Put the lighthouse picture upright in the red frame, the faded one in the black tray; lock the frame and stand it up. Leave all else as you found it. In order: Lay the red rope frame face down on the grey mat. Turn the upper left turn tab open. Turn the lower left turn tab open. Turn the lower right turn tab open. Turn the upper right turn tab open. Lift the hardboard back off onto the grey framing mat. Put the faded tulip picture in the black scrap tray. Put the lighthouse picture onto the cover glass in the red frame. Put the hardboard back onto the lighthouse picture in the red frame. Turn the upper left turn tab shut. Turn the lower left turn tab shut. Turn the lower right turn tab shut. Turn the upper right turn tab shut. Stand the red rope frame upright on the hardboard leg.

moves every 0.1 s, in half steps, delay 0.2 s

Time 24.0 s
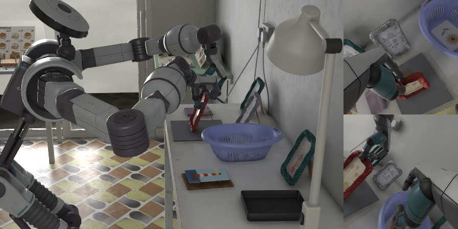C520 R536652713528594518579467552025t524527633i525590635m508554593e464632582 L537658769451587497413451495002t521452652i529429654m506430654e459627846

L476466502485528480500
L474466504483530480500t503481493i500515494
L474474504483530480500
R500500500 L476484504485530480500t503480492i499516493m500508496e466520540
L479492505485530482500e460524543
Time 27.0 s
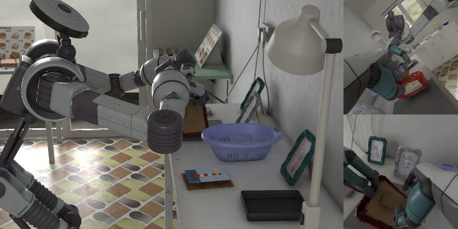C520 R521668753498590543600500506025t524527633i525590635m508554593e492644614 L517669778511583446499554584002t521452652i528429654m506430654e420681868

R502500500t500499500i500501500 L499506496
R500502512490498498500t500498500
R496502525477498493500
R493500533468498491500t500499500
R493502533466498491500
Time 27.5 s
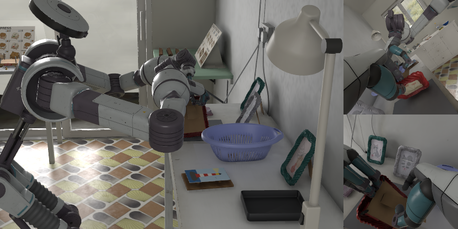C520 R521668754499593537600498506027t524525633i525591635m508554593e495643620 L517669777511583446499554584002t521452652i528429654m506431654e420681868

R494508529468500491500
R496516527472500492500e530474574
R497528519481500495500
R500534512
R502530502
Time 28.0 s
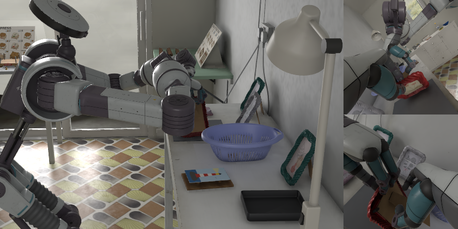C520 R520672761506599513599493508027t524525633i525591635m508554593e503637638 L517669778511583446499555584002t521452652i528429654m506431654e420680868

R502512500 Li501519492
hold
hold
Rt500501500i500499500
Rt500505500i500496500
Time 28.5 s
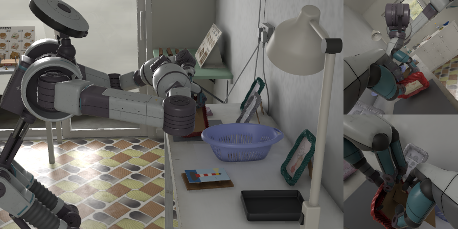C520 R520675761506599512599493508027t524525633i525591635m508554593e503639639 L517669778511583446499555584002t521452652i530430654m506431654e420681868

Rt500508500i500492500
Rt500510500i501490500
Rt500509500i501489500
Rt500498499i500499499
Rt500499497m500500498
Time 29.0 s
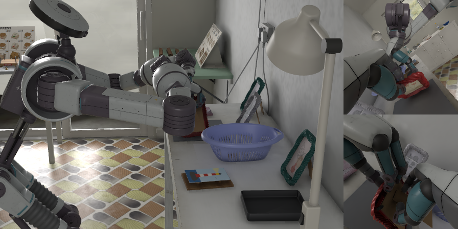C520 R520675761506599513599493508016t524532635i526582636m508554593e503639639 L517669778511583446498555584002t521452652i530430654m506431654e420681868

Rm500500497
Rt500503499i500497500m500500497
Rm500500498
Rm500500498
Lt503479492i499517493m500507496
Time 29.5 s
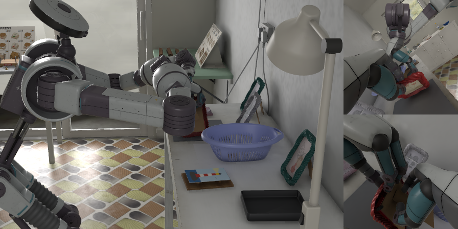C520 R520675761506599512599493508016t524532633i526582635m508554590e503639639 L517669778511583446498555584002t521452652i530430654m506431654e420681868

Lt501491497i500508497m500503498
Lt500501500i500499500m500499500
hold
Li500499500m500499500
Rt501504499i501496499 Lt500501500i500498500m500498500
Lt500501500i500497500m500497500
